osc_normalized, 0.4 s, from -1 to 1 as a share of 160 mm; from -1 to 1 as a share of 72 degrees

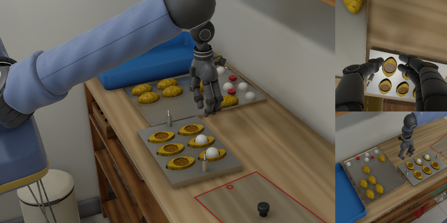R 693 -226 96, 0 -1 -100, 0 -100 1, 37, tips 0 -30 177, 15 29 179, -15 29 178. Base. Camera -160 -1623 958, 40 79 -47, 87 -48 -6

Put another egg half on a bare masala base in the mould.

[0.390, 0.473, -0.021, 0.004, 0.003, -0.189, 0.51, 0.000, 0.000, 0.000, 0.000, 0.000, 0.000, 0.000, 0.000, 0.000, 0.000, 0.000, -0.001]
